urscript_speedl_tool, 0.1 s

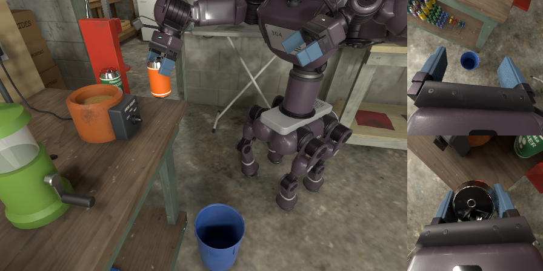R -146 264 710, -38 86 -34, -67 0 74, 64. L 237 186 615, -80 60 -6, -6 2 100, 94. Camera 1266, 0 60 80, 100 1 0

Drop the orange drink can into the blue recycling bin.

speedl(in_tool([-0.014, -0.045, -0.011, 0.04, 0.00, -0.08]), a=5) # right
rq_move(97) # right
speedl(in_tool([0.000, 0.000, 0.000, 0.00, 0.00, 0.00]), a=5) # left
rq_move(0) # left
